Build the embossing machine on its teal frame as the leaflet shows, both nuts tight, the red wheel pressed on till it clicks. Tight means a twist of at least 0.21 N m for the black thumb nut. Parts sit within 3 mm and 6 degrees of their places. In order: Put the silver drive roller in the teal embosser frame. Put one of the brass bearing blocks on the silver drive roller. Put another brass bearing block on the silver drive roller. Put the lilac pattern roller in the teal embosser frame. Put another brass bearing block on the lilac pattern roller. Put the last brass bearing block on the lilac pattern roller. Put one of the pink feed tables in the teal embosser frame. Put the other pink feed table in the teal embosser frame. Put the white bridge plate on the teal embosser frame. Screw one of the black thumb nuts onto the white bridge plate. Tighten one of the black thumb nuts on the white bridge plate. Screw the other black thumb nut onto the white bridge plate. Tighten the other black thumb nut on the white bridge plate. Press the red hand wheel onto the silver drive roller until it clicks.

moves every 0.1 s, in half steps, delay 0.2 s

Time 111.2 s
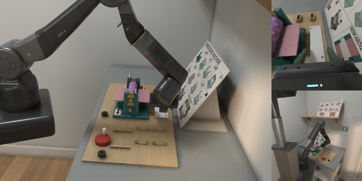C526 R532641496506569572600500493070e481519465

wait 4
R498516518
R500530536502500500500
R500530536
R500522526
R498514516
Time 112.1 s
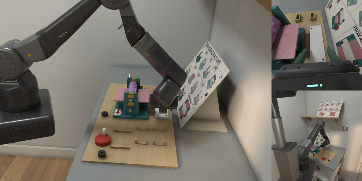C526 R532644500505568573600500493070e483522467

R498506510
hold
hold
R498500502
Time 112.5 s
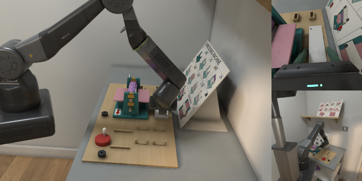C526 R532648504505568573600500493070e485524469

hold
R498500502500500500460
R498500500500500500460
R498500500500500500460
hold
R498500502500500500490
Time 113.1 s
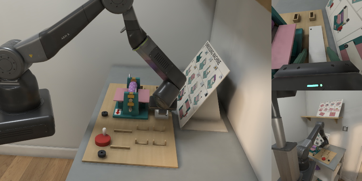C526 R532648504505568573600500493060e485525470

R498500502500500500490
R498500502500500500490
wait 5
R498476500
R498450500
R492424500
R482412500
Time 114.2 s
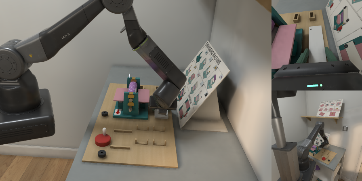C526 R532646504505568573600500493057e484523470

R468410498
R452416494
R440422492
R438430492
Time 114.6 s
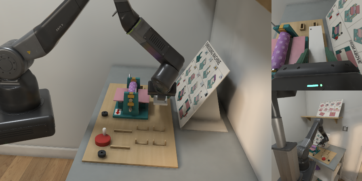C526 R529629504505568573600500493057e474510470

R450448494
R464468498
R478482498
R486488498
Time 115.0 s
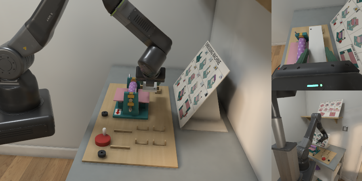C526 R517614502506568573600500493057e461496469

R492492500
R496494500
R496496500
hold
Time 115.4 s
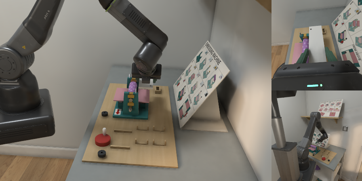C526 R514612502505568573600500493057e458494469

hold
hold
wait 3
R464498504
R430498506
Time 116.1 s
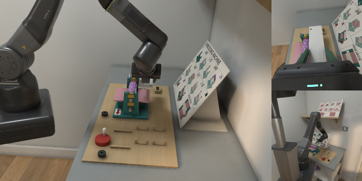C526 R513611502505568573600500493057e457494469

R428502504
R444508504
R470516502
R490518500
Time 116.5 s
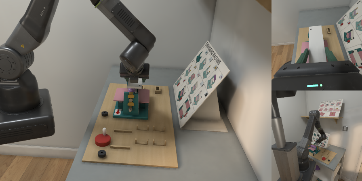C526 R501612503506568573600500492057e452490469

R498520500
R498520502
R498514500
R498508500
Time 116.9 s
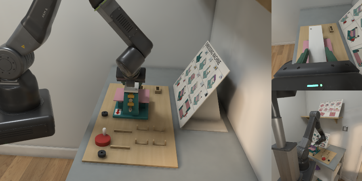C526 R499617503505568573600500493057e454492469

hold
hold
R498500500500500500512
hold
hold
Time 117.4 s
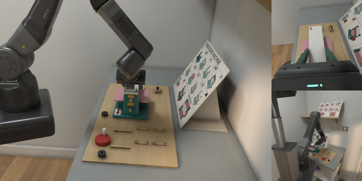C526 R499619503505568573600500493057e456493469

hold
hold
hold
R496498502
hold
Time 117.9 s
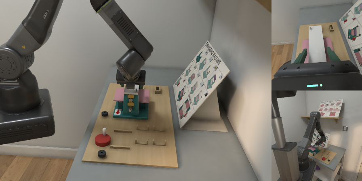C526 R499619503505568573600500493069e457493469

hold
R498498500
hold
R498494498500498500500
R494472484498494500500
R490452468496490500500
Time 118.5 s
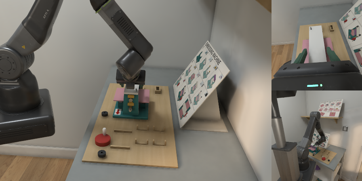C526 R499619503505568573600500493069e456493469

R482462456490480498500
R478486452486472498500
R478500450484468500500
R478506448484466498500
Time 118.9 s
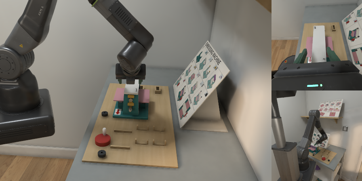C526 R496611495497572569600499505069e450489467

R476508450484466496500
R478510450484468496500
R478512450486468496500
R478514450486466496500
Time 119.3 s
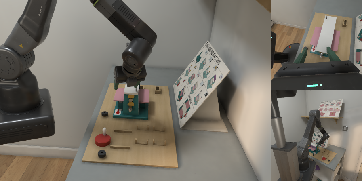C526 R492613484483580558596500529069e450489466

R480516450486466494500
R480516450486466492500
R480518450486468490500
R482520450486468490500
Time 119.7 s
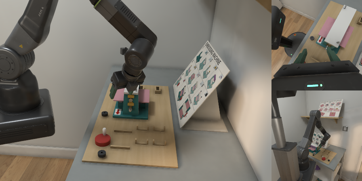C526 R488616473473586544585500552069e452490465

R482520450488468490500
R482520452488468490500
R482522452488466488500
R484524452490466486500
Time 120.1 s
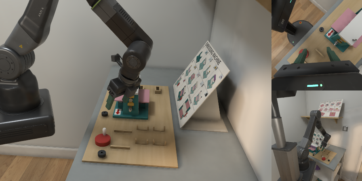C526 R484621461471591529570500572069e452490464

R484524452490468486500
R484522452490468486500
R484522452492468486500
R486522452492468486500
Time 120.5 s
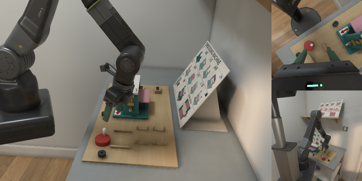C526 R481626451475596515549500587069e452490463

R486524452494468486500
R486524454494468486500
R486522454496468484500
R486520456496468484500
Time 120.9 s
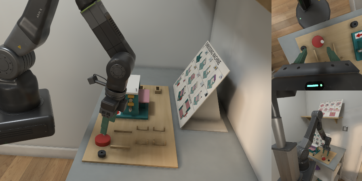C526 R478632440482598505527499596069e453491460

R488522454496468484500
R488522458498468484500
R490516468500476488500
R492510478500484492500
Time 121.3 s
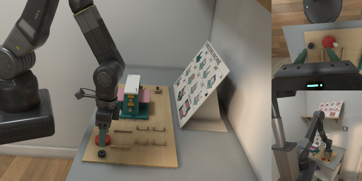C526 R476637430494600500502500600069e453492454

R496504488500490496500
R496502494500494498500
hold
R498500498
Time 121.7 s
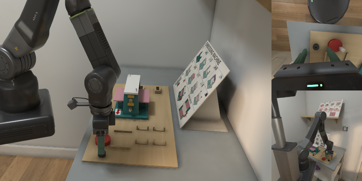C526 R474639425499600500490499599069e454493449

hold
R498500500500500498500
hold
R498498502
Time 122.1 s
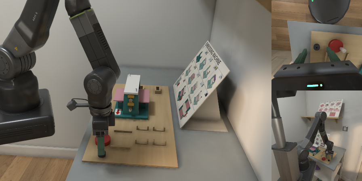C526 R474639425499600500489500599069e454494449

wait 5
R498500502
hold
hold
R498498502
hold
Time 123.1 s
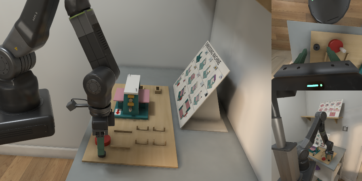C526 R474639425500600500489500599069e454494449

R500502502498500500473
R500518502
R502536502
R502536500
R500528500
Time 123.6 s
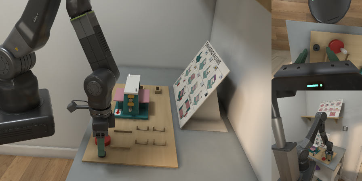C526 R474642425500600500489500599055e455495449

R498516500
R498508502
R500502502
hold
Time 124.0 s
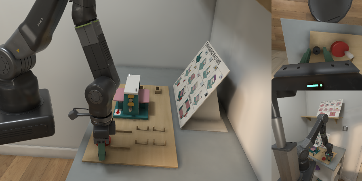C526 R475648425500600500489500599042e461500447

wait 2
R498498500500500500460
R498500500500500500460
R498500502500500500460
R498498502500500500468
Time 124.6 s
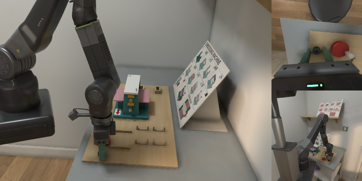C526 R475648425500600500489500599042e462500447

hold
hold
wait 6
R504478514500492500500
R510458530500484500500
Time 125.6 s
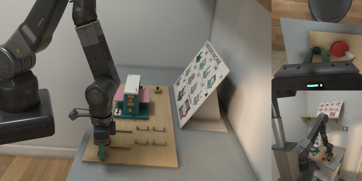C526 R475648425500600500489500599027e462500447

R518454548500474500500
R524460558500468500500
R526464562500464500500
R526464564500464500500
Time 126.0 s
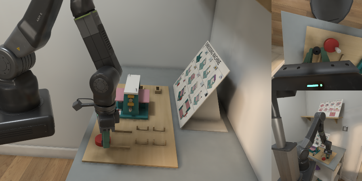C526 R478640432500600499475500597027e457495453

R526464564500464500500
R526464564502464500500
R526464564502464500500
R526462564500464500500
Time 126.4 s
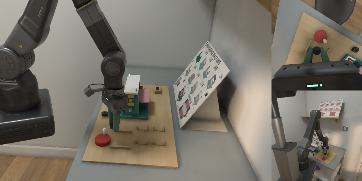C526 R484632446499600499449501586027e452490464

R526464564500464500500
R526466564502464500500
R526468564502464500500
R528466564500466500500
